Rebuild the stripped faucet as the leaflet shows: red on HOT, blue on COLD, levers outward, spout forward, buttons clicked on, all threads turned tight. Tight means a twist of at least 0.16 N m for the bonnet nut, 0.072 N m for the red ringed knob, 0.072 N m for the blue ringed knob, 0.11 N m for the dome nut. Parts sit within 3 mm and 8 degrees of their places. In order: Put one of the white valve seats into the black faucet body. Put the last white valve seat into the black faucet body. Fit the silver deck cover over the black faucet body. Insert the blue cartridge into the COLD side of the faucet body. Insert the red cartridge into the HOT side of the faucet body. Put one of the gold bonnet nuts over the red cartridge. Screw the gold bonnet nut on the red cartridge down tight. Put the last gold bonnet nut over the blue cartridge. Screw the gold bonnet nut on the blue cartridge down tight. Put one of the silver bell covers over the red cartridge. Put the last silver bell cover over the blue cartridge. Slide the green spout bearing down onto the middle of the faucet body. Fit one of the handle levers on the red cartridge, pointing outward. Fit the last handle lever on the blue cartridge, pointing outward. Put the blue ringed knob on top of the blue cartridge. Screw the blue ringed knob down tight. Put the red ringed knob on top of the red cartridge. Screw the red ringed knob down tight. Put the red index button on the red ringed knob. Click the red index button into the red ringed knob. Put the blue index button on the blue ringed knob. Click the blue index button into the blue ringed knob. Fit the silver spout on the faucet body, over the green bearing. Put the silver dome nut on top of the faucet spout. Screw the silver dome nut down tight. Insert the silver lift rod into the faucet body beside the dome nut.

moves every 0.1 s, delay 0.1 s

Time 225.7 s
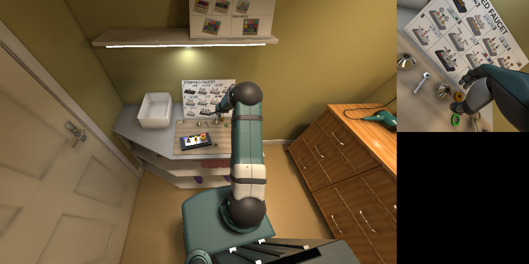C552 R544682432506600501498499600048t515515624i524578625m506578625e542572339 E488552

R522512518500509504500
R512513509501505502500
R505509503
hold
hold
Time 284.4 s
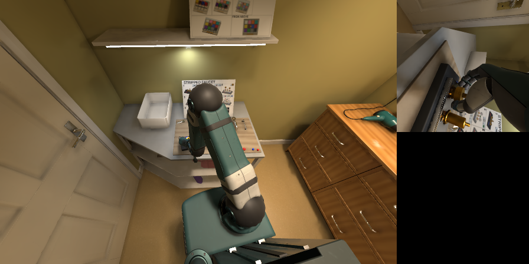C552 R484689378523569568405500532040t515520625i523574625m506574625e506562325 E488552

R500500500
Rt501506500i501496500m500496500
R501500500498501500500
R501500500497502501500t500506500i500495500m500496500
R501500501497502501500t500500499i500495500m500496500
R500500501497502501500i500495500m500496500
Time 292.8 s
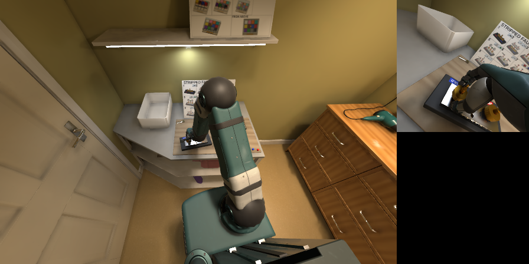C552 R485689379488599499477498597041t515519625i524574626m506575625e514556322 E488552

R495501495521454471500
R497502493526456473500
R499504493533460476500
R499505493537466479500
R500503495525479487500
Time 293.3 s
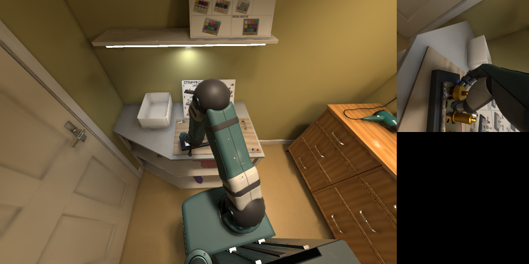C552 R484689379524585546413498549041t515519625i523574625m506574625e509558322 E488552

R500502497510492495500
R501501499502499499500i501500500
R501501500
Rt501506500i501495500m500495500
R500501500498501500500
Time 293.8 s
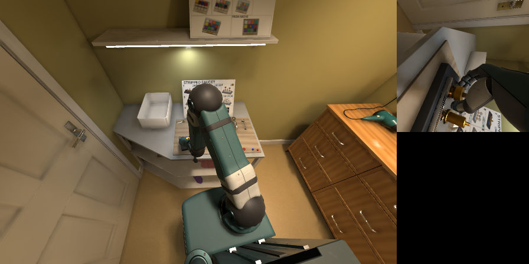C552 R484689378523569569405500532041t515519625i523574625m506574625e506562325 E488552

R500501500497502501500t500506500i500495500m500495500
R501501501496502501500t500501500i500494500m500495500
R501501501496502501500i500494500m501500500
R501501501495503501500i500494500m500501500
R501500502491506504500t501509498i500497499m500497499
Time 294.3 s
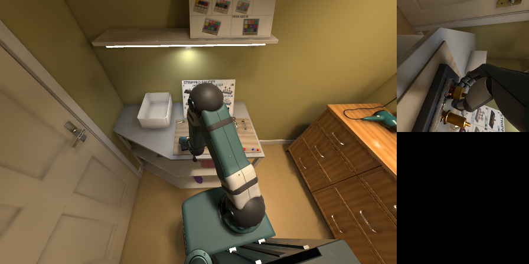C552 R484689378523573565406499534033t515522625i523569626m507570626e507561324 E488552

R502499505480517510500t501515496i500495498m499493498
R502498507470529517500t502519495i500493497m499491497
R502497507469537522500t503516496i500493498m500493498
R503497506473542525500t503511498i499494499m500495499
R504498505480544527500t503513497m500495498
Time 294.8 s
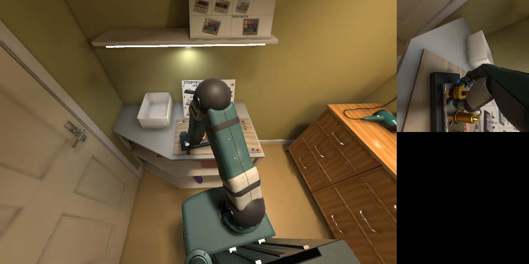C552 R484689379520595525426498567028t513525624i524569625m506568625e511556321 E488552

R505499503485544529500t504514497i499492498m500493498
R506500502490544531500t504516496i499491498
R506502500494543534500
R506503498500541537500
R506503497504536538500
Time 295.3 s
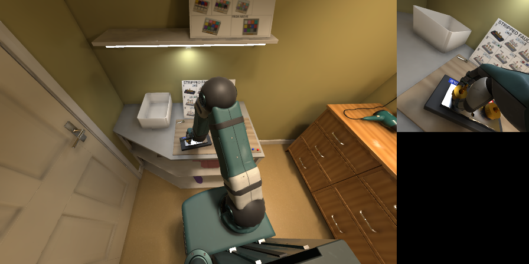C552 R485689379473596500497499600028t513525624i524568625m506568625e514557323 E488552

R504502498504522525500
R502501499503508510500
hold
hold
Rt504513497i499494498m499495498
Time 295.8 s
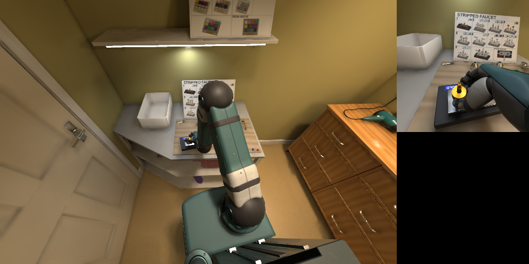C552 R485689379443580519531499595028t514525624i524568626m507568625e514562328 E488552

Rt501504499i500498499m500498499
Rt500499500i500501500m500501500
Rt500497500i500503500m500503500
Rt500495500i500505500m500505500
Rt501495500i500505500m500506501
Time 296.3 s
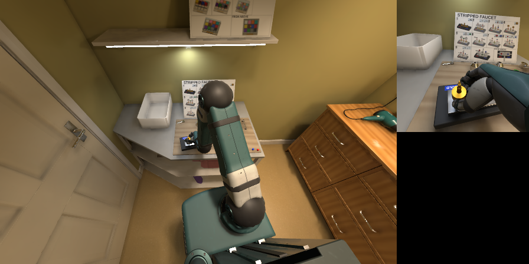C552 R485689379443580519531499595033t514522624i524571625m507570624e514562328 E488552

Rt501497500m500505501
Rt501499500m500504501
hold
hold
Rm499502501
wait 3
R496500502497485482500
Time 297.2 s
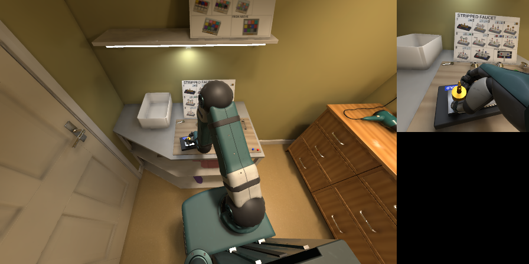C552 R485689379443580519531499595042t515519624i524575625m506575625e514562328 E488552

R493498504495469465500
R492497503498459460500
R493498501503456463500m501500500
R493499500509454466500i500499500m501498500
R494499497514453469500
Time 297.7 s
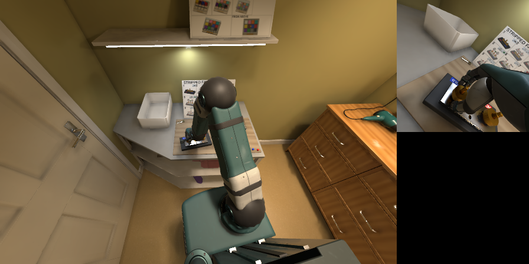C552 R484689379494600500469498595042t515519624i524575625m506576626e514556322 E488552

R495500495520454471500m500499500
R496502494523459475500
R498502496516474485500
R499501498507490494500
Rt500501500
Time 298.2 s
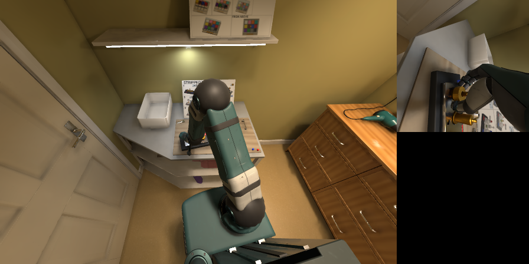C552 R484689379524590537417500555041t515519624i524574625m507574626e510557321 E488552

Ri500501500
hold
hold
Ri500501500
hold
R501500500
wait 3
R500500501499501500500t500505500i500496500m500494499
R500500501498502501500i500495500m500494500
R501500501498503502500m500495500
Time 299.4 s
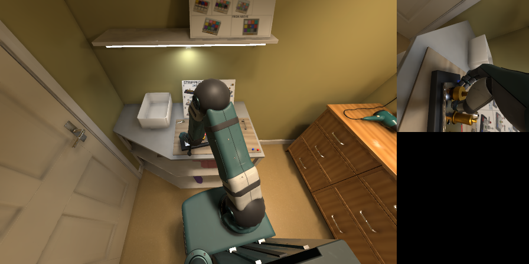C552 R484689379524590536417500556036t515521624i524573625m507571625e510557321 E488552

R501500500498503502500t500499500i500495500m500495500
R500500501497504502500i500495500m500499500
R500500501494508505500t501503500i500499500m500498499
R502499503487521512500t501510498i499498499m500496498
R504499504482534520500t502515497i499495499m499493498
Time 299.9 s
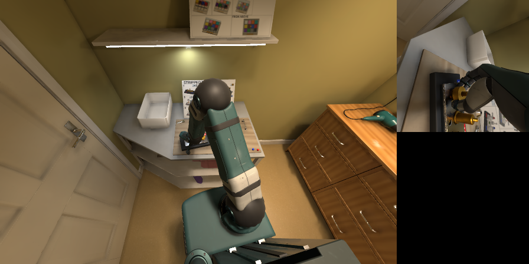C552 R484689379522593529422499563032t515522624i524568626m507568626e511556321 E488552

R505499504482541526500i499494498
R505499503486544528500i499493498m499492497
R506500502490543531500t502513497
R507501500495542533500t502515496i499493498m500492497
R506503498500540536500m500493498
